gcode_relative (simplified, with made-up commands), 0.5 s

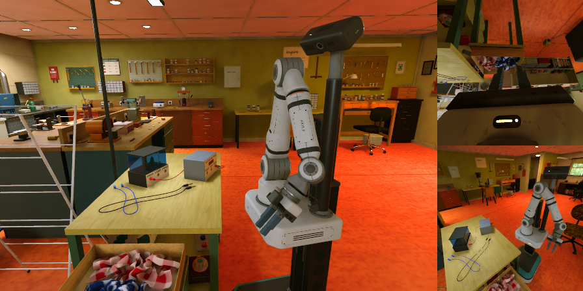R 253 318 145, 66 -1 -75, 2 100 0, 29. Base. Camera 507 902 569, -20 -95 -26, -98 21 -1

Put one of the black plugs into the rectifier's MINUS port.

G91 G1 X-0.6 Y0.4 Z-0.1
M100 (base) 25.1 -3.4 -10.9
